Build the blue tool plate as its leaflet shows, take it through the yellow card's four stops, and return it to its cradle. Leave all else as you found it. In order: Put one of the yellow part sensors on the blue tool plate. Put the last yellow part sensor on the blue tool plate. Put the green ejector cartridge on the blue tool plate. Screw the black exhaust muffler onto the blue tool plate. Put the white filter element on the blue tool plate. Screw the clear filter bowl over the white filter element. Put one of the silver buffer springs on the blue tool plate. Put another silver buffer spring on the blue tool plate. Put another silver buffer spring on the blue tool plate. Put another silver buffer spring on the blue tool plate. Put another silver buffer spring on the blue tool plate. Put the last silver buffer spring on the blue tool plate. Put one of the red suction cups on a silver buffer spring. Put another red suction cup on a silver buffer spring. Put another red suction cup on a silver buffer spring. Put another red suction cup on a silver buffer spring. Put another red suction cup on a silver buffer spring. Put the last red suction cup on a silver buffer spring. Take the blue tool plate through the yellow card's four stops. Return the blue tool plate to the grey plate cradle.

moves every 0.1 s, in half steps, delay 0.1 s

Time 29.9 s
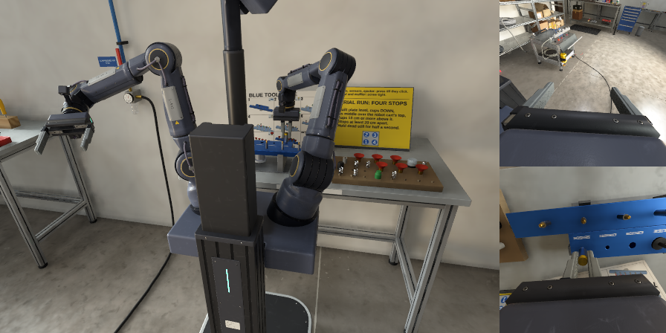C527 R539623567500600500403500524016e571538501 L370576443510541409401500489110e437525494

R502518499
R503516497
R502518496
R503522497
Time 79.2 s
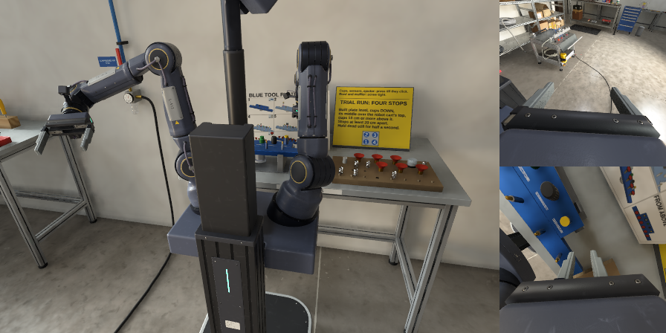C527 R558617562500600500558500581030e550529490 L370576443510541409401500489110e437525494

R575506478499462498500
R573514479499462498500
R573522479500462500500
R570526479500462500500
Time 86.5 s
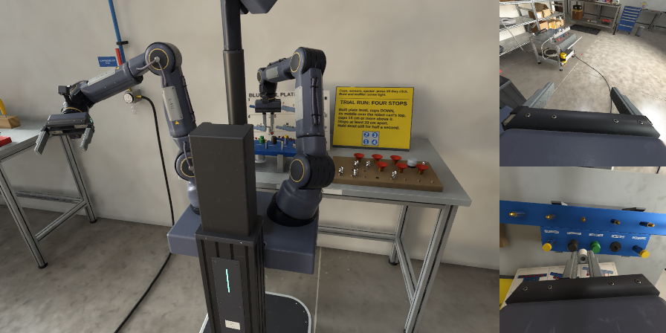C527 R517614573500600500400500506018e547536503 L370576443510541409401500489110e437525494

R420506519500462500500
R443512513501464502500
R471518506501478502500
R491520502
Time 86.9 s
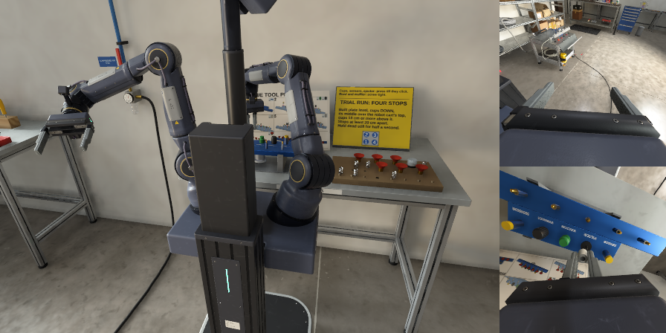C527 R500616577501600499402500479018e538541511 L369576443510541409401500489110e437525494

R502516499
R503508497
hold
hold
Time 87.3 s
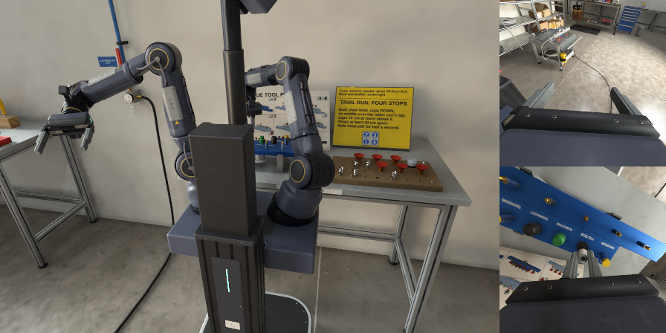C527 R498619577500600500403500475018e538542512 L370576443510541409401500489110e437525494

hold
hold
hold
R503498497
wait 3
R502504499
R502512499
R502518499
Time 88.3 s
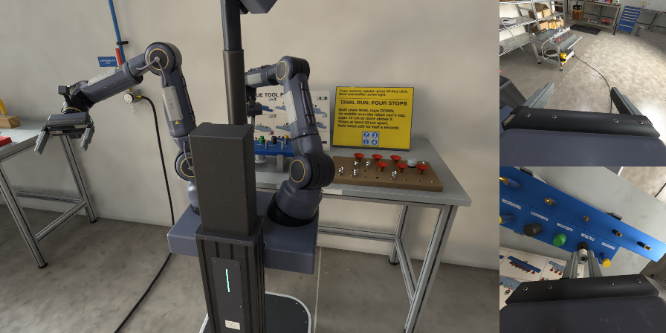C527 R499619577500600500403500475018e538542512 L370576443510541409401500489110e437525494

R502520499
R500522497
R500522497
R500516497
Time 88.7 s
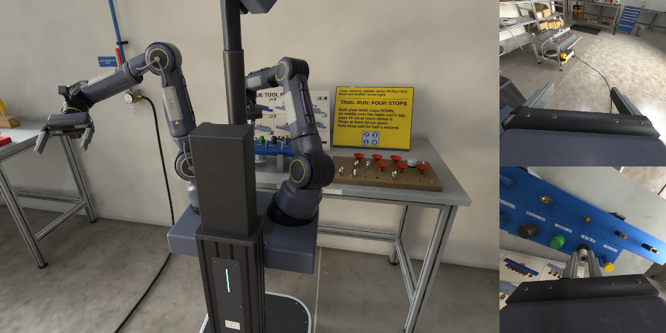C527 R499624578500600500403500475018e537543513 L370576443510541409401500489110e437525494

R503510497
R502504499
hold
hold
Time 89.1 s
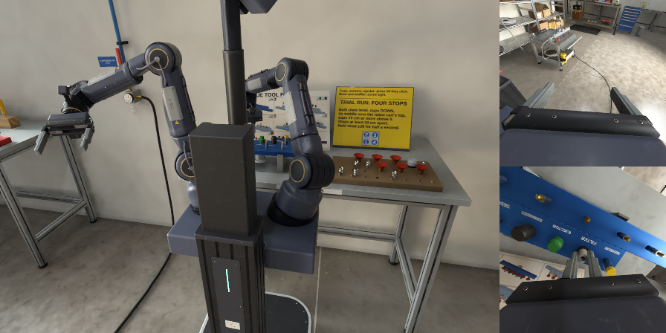C527 R499626578500600500403500475018e537544514 L370576443510541409401500489110e437525494

R500500497500500500510
hold
hold
hold
hold
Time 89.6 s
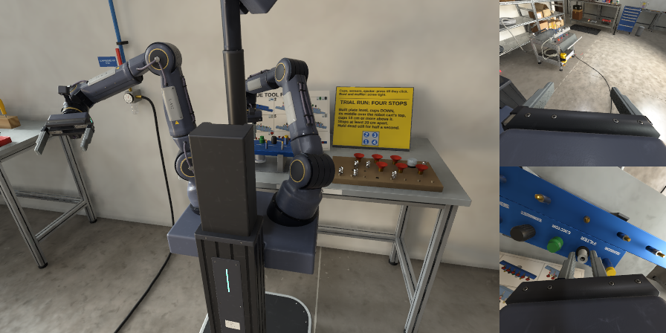C527 R498627578500600500403500475028e537544514 L370576443510541409401500489110e437525494

hold
R502492499
R502482499
R502470499
R502462496
R518462493500494500521
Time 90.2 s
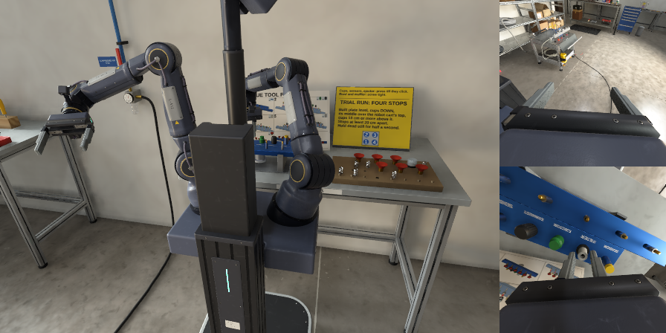C527 R499624578500600500403500475028e537543513 L370576443510541409401500489110e437525494

R545468486500482500500
R577480481500476500500
R598490475500474500500
R608498471500474500500
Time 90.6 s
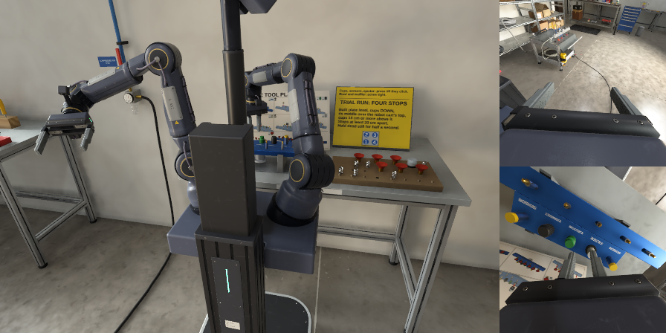C527 R507617576500600500406500466028e544540509 L370576443510541409401500489110e437525494

R608500471500474500500
R608498471500472500500
R611498472500472500500
R611498472500474500500
